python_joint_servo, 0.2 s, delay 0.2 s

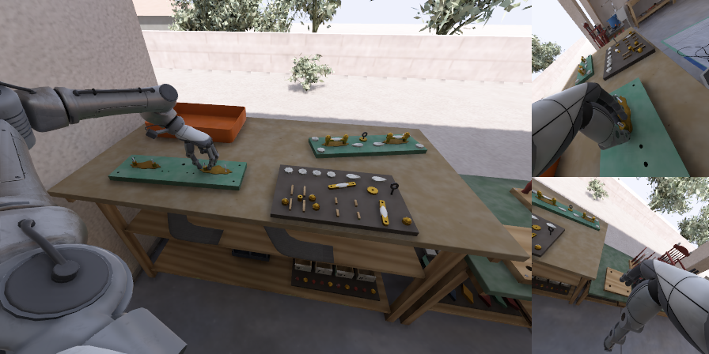R joints 16 136 -14 127 109 -36 36, 501 -450 255, 0 0 -100, 100 0 0, 104, tips 9 -10 133, 25 112 135, 7 113 135, -11 113 131. L joints 59 96 -68 90 137 -58 -63, 554 535 44, -1 -4 -100, -54 84 -3, 19, tips 16 -33 135, 26 -68 135, 7 -69 135, -11 -45 69. Torso joints 572. Base. Head 29 39. Camera 128 43 483, 68 38 -63, 49 -87 0
right.servo_j([0.274, 2.376, -0.243, 2.217, 1.907, -0.636, 0.622])
right.gripper.move(0.104)
right.move_thumb(0.009, -0.010, 0.133)
right.move_index(0.025, 0.112, 0.135)
right.move_middle(0.007, 0.113, 0.135)
right.move_ring(-0.011, 0.113, 0.131)
left.servo_j([1.035, 1.679, -1.188, 1.576, 2.393, -1.013, -1.100])
left.gripper.move(0.019)
left.move_thumb(0.016, -0.033, 0.135)
left.move_index(0.026, -0.068, 0.135)
left.move_middle(0.007, -0.069, 0.135)
left.move_ring(-0.011, -0.045, 0.069)
torso.move(0.572)
base.move(0.000, 0.000, 0.000)
head.move(0.513, 0.674)

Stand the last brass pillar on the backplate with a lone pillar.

right.servo_j([0.272, 2.376, -0.242, 2.217, 1.907, -0.636, 0.622])
left.servo_j([1.099, 1.729, -1.157, 1.696, 2.325, -0.986, -0.885])
left.move_index(0.026, -0.069, 0.135)
left.move_ring(-0.011, -0.043, 0.071)
head.move(0.511, 0.675)
